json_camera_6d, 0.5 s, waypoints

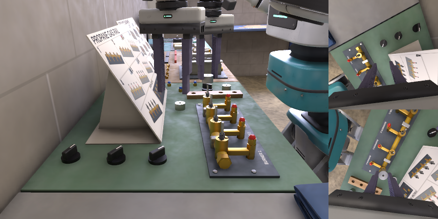R 130 -105 765, 3 92 38, -96 14 -24, 33. L 21 -51 579, 4 93 37, -94 -10 34, 47. Base. Camera 316, -3 -93 -37
{"right": {"position": [0.130, -0.105, 0.765], "rotation": [0.274, 0.357, -0.893, -0.961, 0.135, -0.241], "gripper": 0.033}, "left": {"position": [0.021, -0.051, 0.579], "rotation": [-0.349, 0.363, -0.864, -0.936, -0.100, 0.336], "gripper": 0.047}, "base": [0.000, 0.000, 0.000]}

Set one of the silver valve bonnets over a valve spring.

{"right": {"position": [0.132, -0.081, 0.774], "rotation": [0.275, 0.354, -0.894, -0.961, 0.133, -0.243], "gripper": 0.000}, "left": {"position": [0.021, -0.051, 0.579], "rotation": [-0.349, 0.362, -0.864, -0.936, -0.100, 0.336], "gripper": 0.047}, "base": [0.000, 0.000, 0.000]}
